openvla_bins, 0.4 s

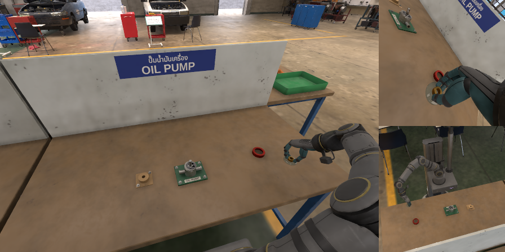R 408 127 675, 0 78 63, -56 -52 64, 16, tips 13 25 104, 20 53 105, 5 53 105. Base. Camera 1434, 0 -78 -62

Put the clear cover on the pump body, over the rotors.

54 127 129 127 109 112 3 128 128 128 128 128 128 128 128 128 128 128 128
